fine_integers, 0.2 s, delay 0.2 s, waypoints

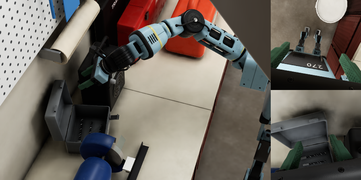R 347 -874 286, 19 -74 -65, -97 -24 0, 59. L 300 -12 369, 0 0 -100, 0 -100 0, 110. Camera 1367 -293 1533, -62 -22 -75, -33 94 -1
34716,-87420,28618,19441,-15186,8988,5948,29973,-1175,36880,31398,11,-27,11000

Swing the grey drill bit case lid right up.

33267,-82793,29639,19557,-15228,8912,5948,29914,-1198,36919,31399,8,2,11000
